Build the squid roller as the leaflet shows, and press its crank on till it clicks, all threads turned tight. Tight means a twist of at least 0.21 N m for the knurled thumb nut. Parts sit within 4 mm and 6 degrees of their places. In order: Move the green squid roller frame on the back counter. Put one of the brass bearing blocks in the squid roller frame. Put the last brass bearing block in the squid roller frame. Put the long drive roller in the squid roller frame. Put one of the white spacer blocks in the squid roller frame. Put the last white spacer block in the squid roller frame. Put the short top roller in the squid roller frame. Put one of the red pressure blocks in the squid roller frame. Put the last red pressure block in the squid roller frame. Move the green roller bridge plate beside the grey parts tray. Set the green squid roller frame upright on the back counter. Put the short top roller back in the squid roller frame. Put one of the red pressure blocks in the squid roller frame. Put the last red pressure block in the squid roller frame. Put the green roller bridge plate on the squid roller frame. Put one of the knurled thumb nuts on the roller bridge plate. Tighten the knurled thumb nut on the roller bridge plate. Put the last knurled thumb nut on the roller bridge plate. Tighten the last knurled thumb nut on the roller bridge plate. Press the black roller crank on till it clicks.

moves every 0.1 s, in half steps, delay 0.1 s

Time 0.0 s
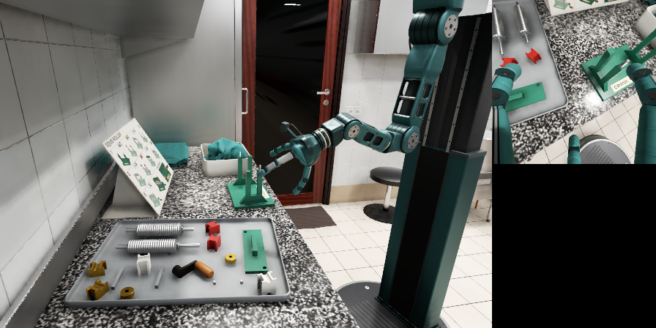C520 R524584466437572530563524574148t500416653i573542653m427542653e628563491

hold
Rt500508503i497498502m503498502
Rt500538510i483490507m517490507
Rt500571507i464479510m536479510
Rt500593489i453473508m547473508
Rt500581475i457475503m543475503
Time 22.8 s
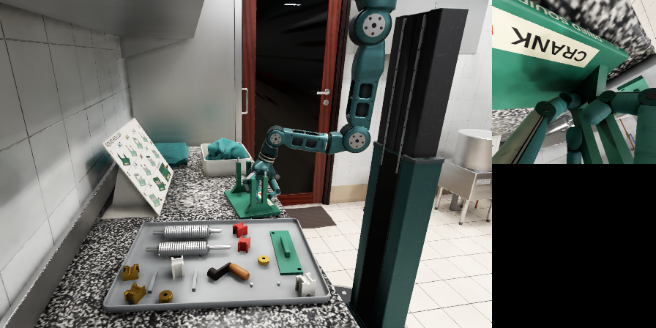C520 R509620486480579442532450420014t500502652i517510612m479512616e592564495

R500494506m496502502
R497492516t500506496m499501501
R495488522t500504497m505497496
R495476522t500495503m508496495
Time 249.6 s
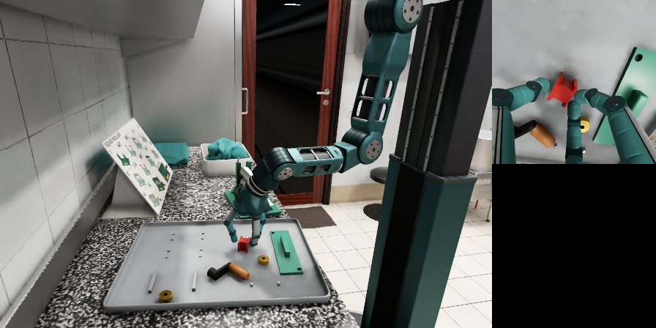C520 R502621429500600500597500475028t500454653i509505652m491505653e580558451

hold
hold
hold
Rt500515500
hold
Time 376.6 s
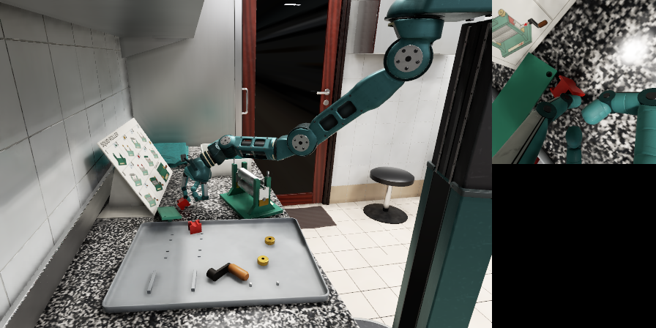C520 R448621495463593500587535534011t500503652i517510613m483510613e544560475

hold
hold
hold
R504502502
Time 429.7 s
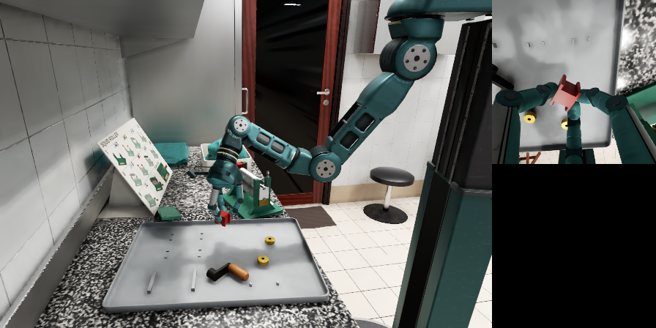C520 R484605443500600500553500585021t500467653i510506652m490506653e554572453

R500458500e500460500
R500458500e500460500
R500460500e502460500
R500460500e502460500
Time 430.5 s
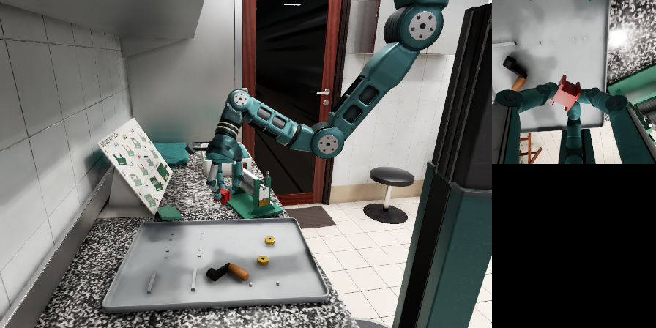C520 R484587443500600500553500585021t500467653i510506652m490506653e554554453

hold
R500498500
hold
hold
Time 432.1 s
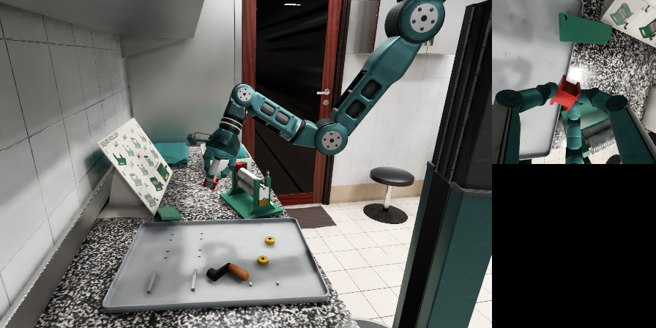C520 R474582456468591526520479596021t500467653i510506652m490506653e557553453

R481482521523474513500
R483480519523474513500
R483480515521474513500
R485482515523474513500
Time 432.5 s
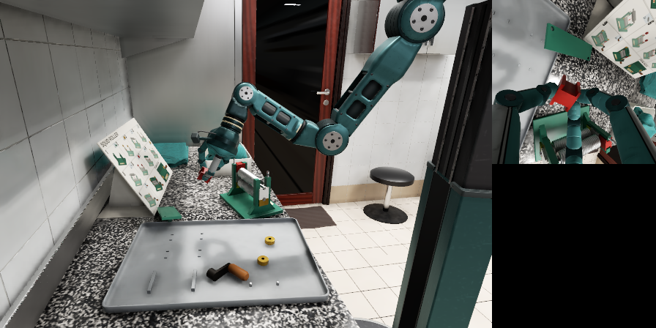C520 R470579461453582533504464593021t500467653i510506652m490506653e558553454

R485480513523472513500
R487480511523472511500
R486480509523472511500
R488480509525474511500
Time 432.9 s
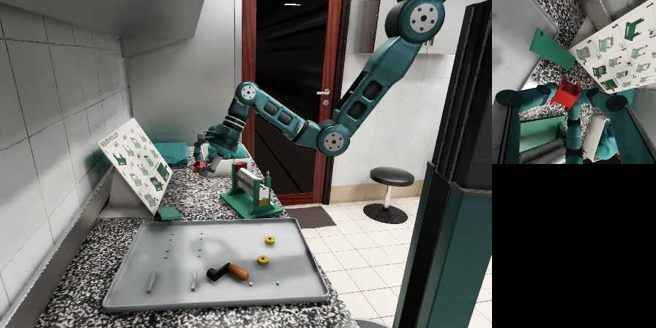C520 R466574464438571535489449585021t500467653i510506652m490506653e559554454

R490480507524474509500
R490480503524472509500
R490480503522472509500
R492482502522472507500
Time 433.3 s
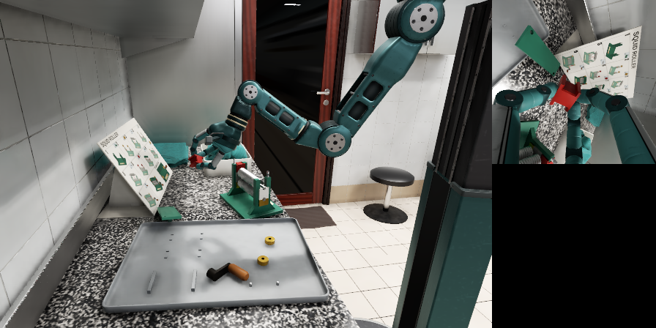C520 R463570465428561533478435573021t500467653i510506652m490506653e560554454

R494482500524472507500
R496484498524472507500
R496486496524472505500
R498488496524472505500
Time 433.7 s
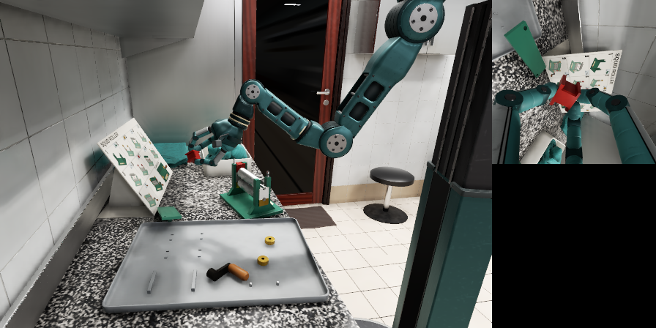C520 R461566465418550526467421551021t500467653i510506652m490506653e561555454

R500488496524472503500
R502490494524472503500
R502492494524472503500
R504494494524472503500
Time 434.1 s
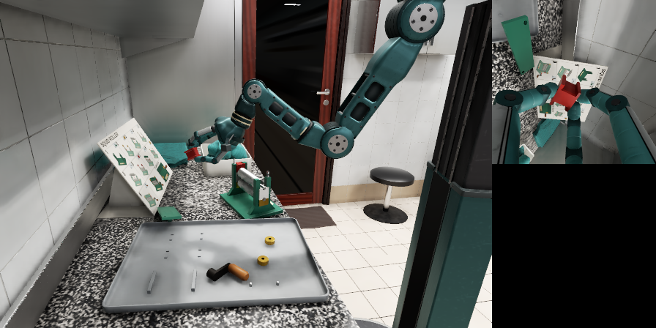C520 R461563464412544516461412528021t500467653i510506652m490506653e562555454

R504492492524472501500
R506494492524472501500
R508496492524472499500
R510500491524472499500
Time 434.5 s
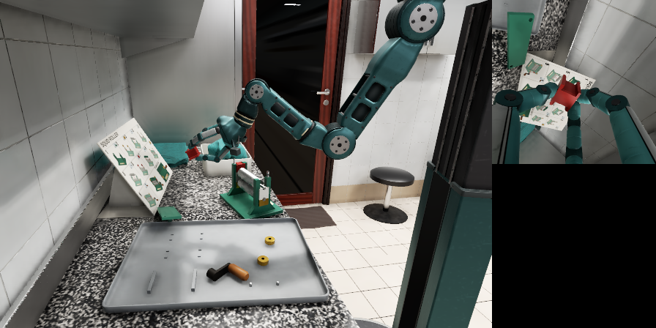C520 R461562462409542504458409503021t500467653i510506652m490506653e563556454

R512500491524472499500
R514502493524472497500
R514502493526472497500
R516504493526470497500
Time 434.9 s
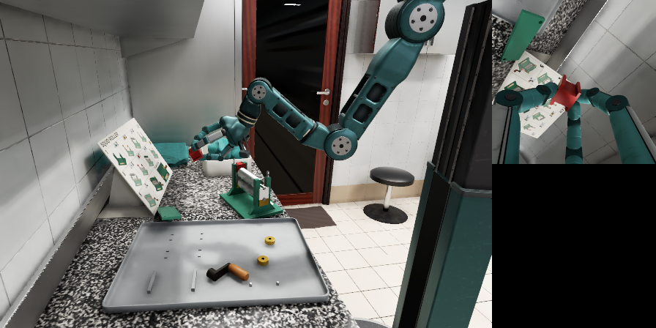C520 R464563460410544493459412478021t500467653i510506652m490506653e564557454

R518506493524470495500
R518506495524472493500
R518508497524474493500
R520508497524472495500
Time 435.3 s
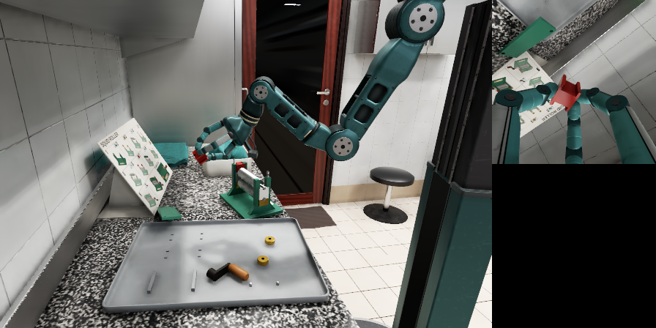C520 R468564458415550482463420453021t500467653i510506652m490506653e565557454

R524508499524472493500
R524510501524472491500
R526512503524474491500
R526512503524474491500
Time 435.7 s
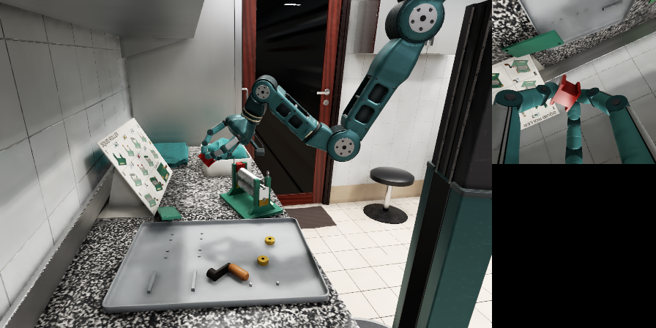C520 R472566458423558474471432433021t500467653i510506652m490506653e566557454

R528512505523472489500
R528512505523472489500
R530512506523474489500
R532512508523474487500
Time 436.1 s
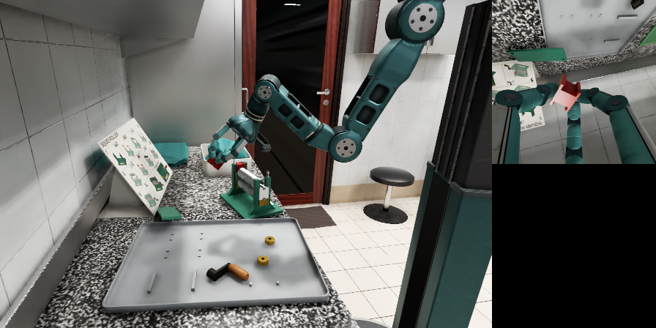C520 R479570458434569470482447417021t500467653i510506652m490506653e568558454

R533512512523474487500
R533510514521474485500
R535510514521474485500
R535510516523474485500
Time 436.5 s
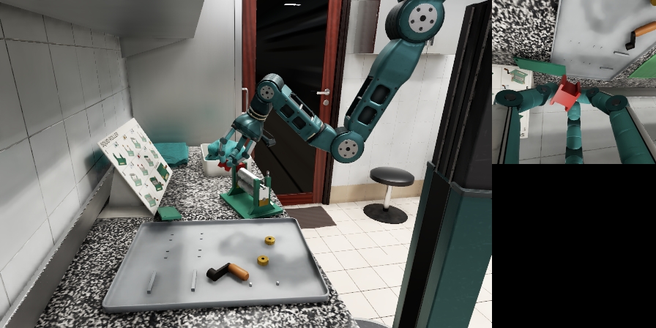C520 R486573461447580471495464407021t500467653i510506652m490506653e569559454

R537510518523474483500
R537508518521474483500
R539506520521474483500
R537504520519476483500
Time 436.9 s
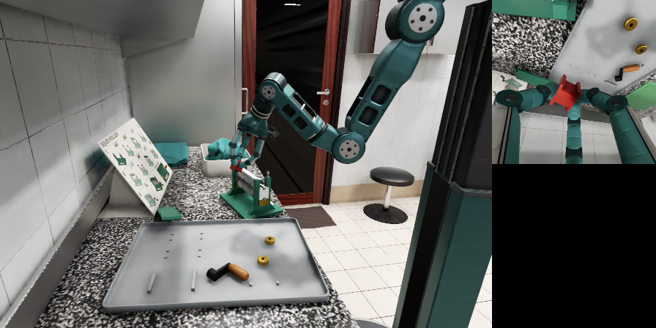C520 R495575465463590477510479403021t500467653i510506652m490506653e570559454

R523502513511486489500
hold
hold
hold
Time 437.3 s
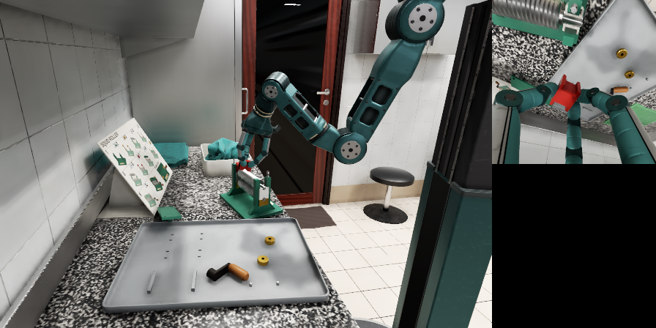C520 R500576468473595482520487403021t500467653i510506652m490506653e571559454

hold
R516502509510490491500
R533502520517478483500
R541502526519476479500
R539502526519478479500
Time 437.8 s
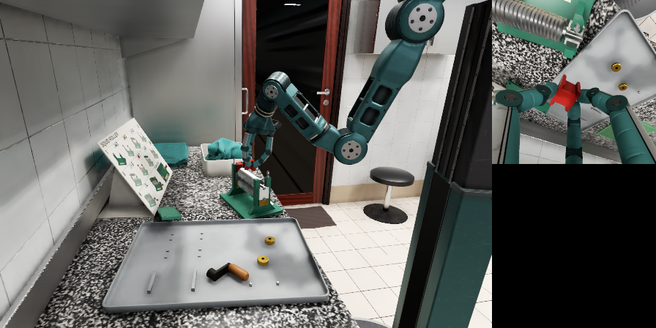C520 R505577471482598487529492405021t500467653i510506652m490506653e572560454

R535504524517480481500
R529506521515482485500
R525512517511486487500
R519514511509490489500
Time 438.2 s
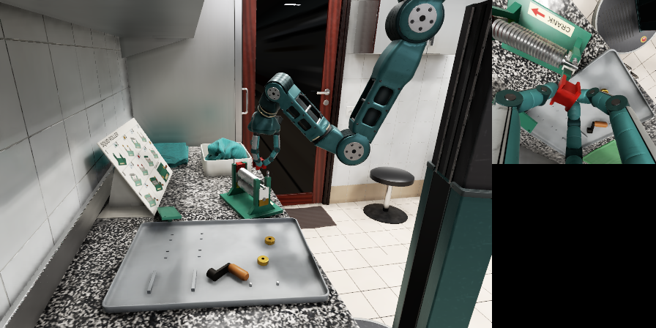C520 R512578476497600497542499409021t500467653i510506652m490506653e573560454

R510510507506494494500
hold
hold
hold
R502514502494500504500
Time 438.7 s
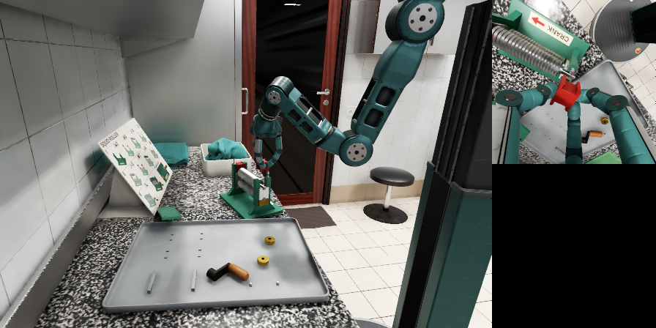C520 R514580477501600500545500411021t500467653i510506652m490506653e575561454

R504530504490500509500
R504534504492502508500
R502530502
R500526500
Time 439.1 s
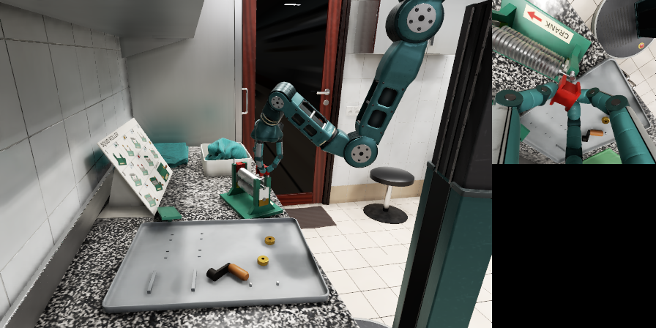C520 R515585478496600496545498411021t500467653i510506652m490506653e580562454

R500522500
R500520500
R500520500
R500520500
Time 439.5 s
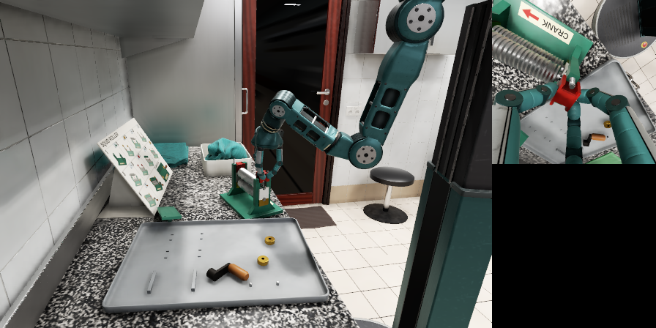C520 R515591478496600496544498410021t500467653i510506652m490506653e583563453

R502518500
R502510500
hold
Rt500503500i498499501m502499499
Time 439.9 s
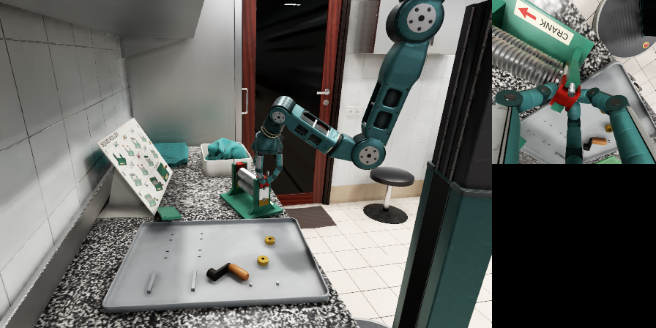C520 R515594478496600496544498410021t500467652i510506652m490506653e584563453

Rt500505500i496498501m503498498
Rt500494500i500500501m502499498
Rt500489499i501501499
Rt500485498i505503498m502499499
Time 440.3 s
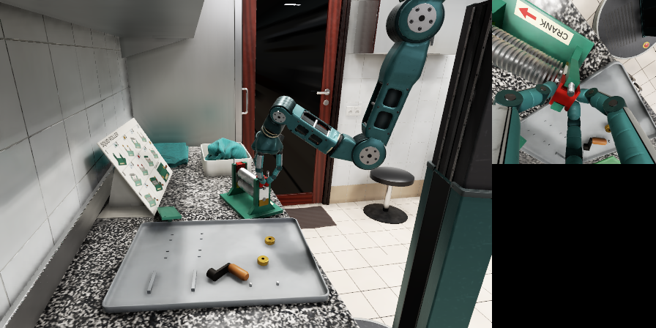C520 R515594478496600496544498410022t500465653i510506654m490506653e584563453

Rt500486497i504503498m501500501
Rt500492498i502501499m499500502
Rt500504500i499500500m498501503
Rt500509502m498501502
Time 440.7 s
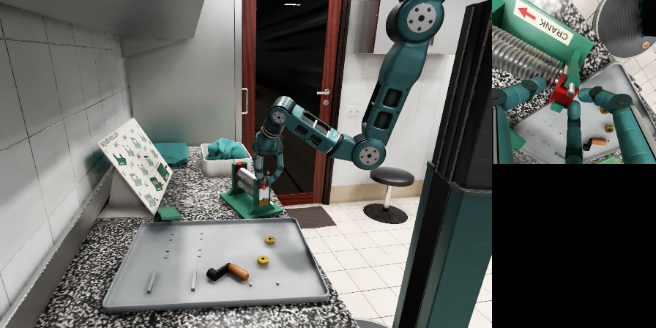C520 R515594478496600496544498410035t500449650i513508651m491505653e585563453

Rt500509502m498501501
Rt500506501m500500499
Rt500504501
R500502500t500505500m501499499
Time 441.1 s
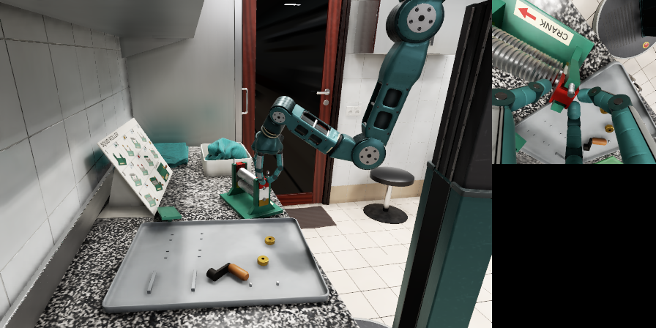C520 R515594478496600496544498410029t500458652i512507652m489506655e584563453

Rt500505500m502499498
Rt500505500
R500498500t500503500m503498497
R500484498t500500499
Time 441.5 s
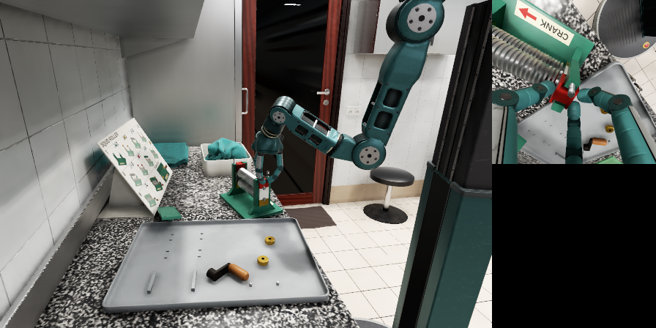C520 R515594478496600496544498410026t500463653i512507652m490506653e584563453

R500468498498500500500t500497499
R498456496t500495499m501499500
R496454494498502502500m498501501
R487458491496506506500t500497501i500500501m497502501
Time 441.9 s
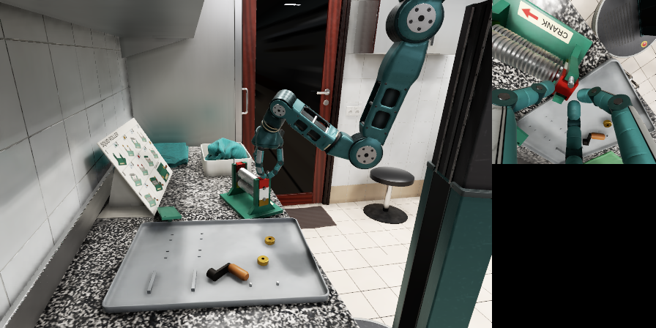C520 R515588477496600495544498410025t500461652i512507652m492505651e582563454

R475464487493512510500
R461472478489520517500m497501501
R446482471485526523500
R432492463479532527500m499501500
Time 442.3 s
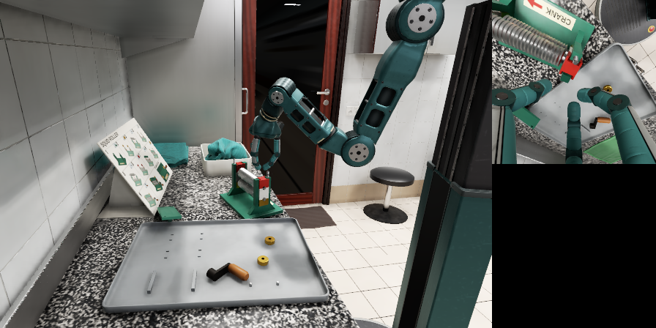C520 R510580474487599491536496407029t500457653i512507653m489506652e577561454

R424496460476538531500
R418498458474540533500
R418498458472542536500
R420494460470544536500
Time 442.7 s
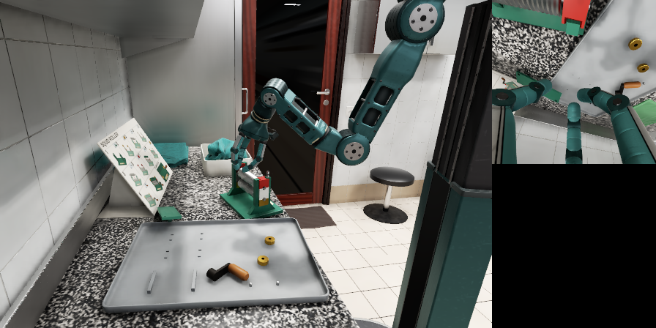C520 R493579466462591482512485402030t500457653i512507653m488507652e572560453

R424494462468546534500
R426492466468546534500
R430490470468546532500
R437490473466546532500
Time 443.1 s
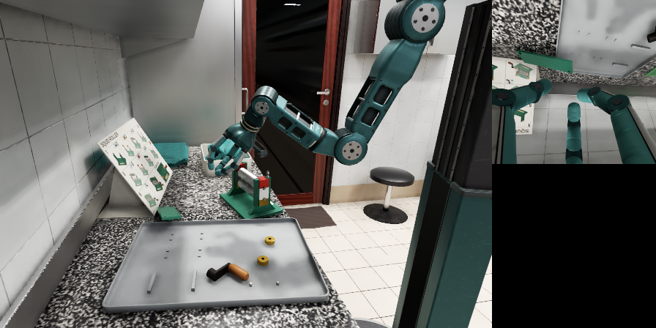C520 R475577457434573480486463408030t500457653i512507653m488507652e569559451

R443492475464546530500
R449492479463546528500
R453492482463546528500
R461496484463546526500
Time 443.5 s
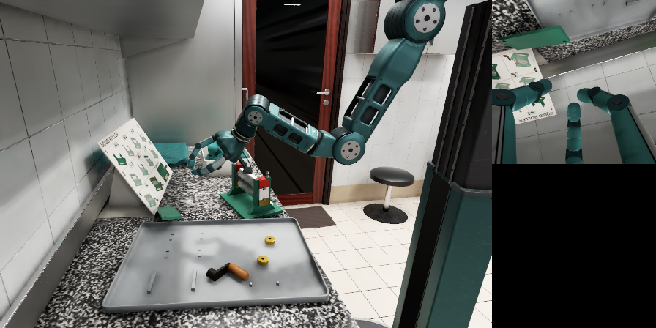C520 R462575452415552490469436429030t500457653i512507653m488507652e567558448

R467500486463546524500
R473502487461546522500
R478504491461546522500
R486510493461546520500
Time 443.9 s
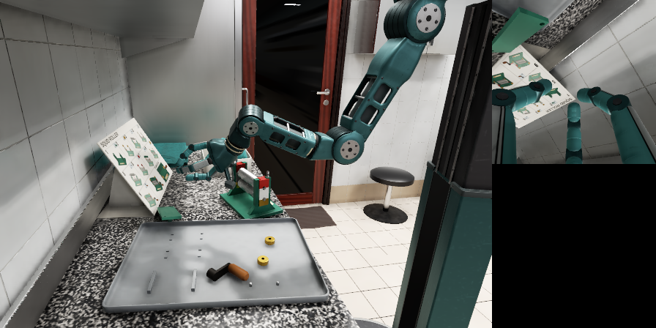C520 R454574449407535510464415462030t500457653i512507653m488507652e564556445

R491514490461546518500
R497518490461546516500
R501520490463546516500
R506522492467540514500
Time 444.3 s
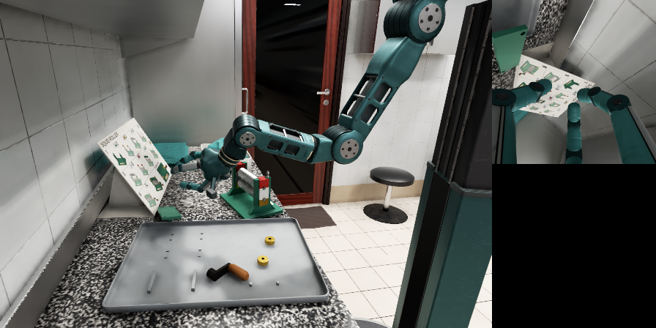C520 R451577448410528533470404501030t500457653i512507653m488507652e562555442

R508520492470534510500
R510518491474528507500
R510516493480522505500
R508516496484518505500
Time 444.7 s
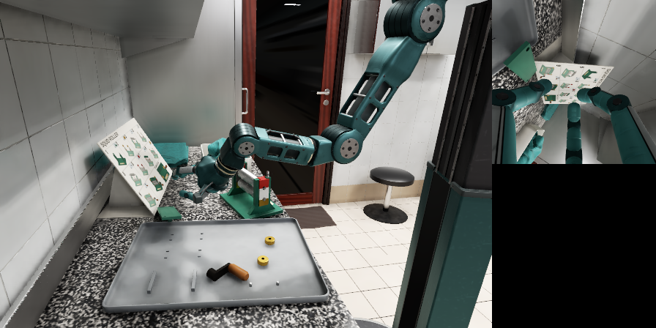C520 R453581446419530549482406528030t500457653i512507653m488507652e561554439

R506512494488514503500
R504506496494508500500
R502502500498502500500
hold
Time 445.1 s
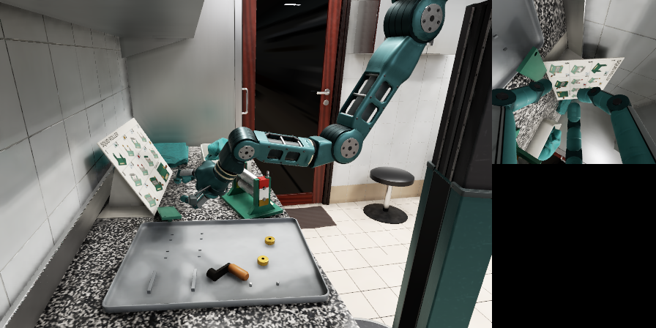C520 R454584445423533555488408538030t500457653i512507653m488507652e560554438

hold
R500500500
R500508500e500508500
R500522500e500522500
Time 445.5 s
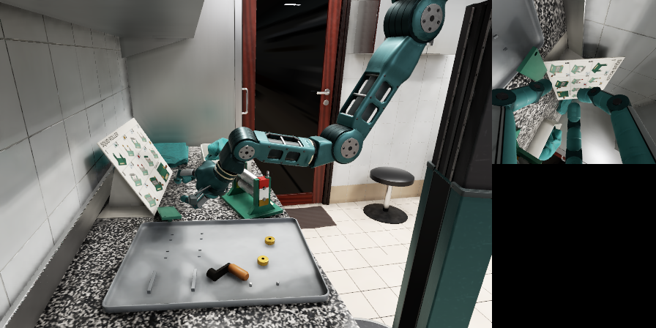C520 R455584445423533555488408538030t500457653i512507653m488507652e560554438

R500536500e500536500
R500548500e500542500
R500550500e500542500
R500544500e500540500
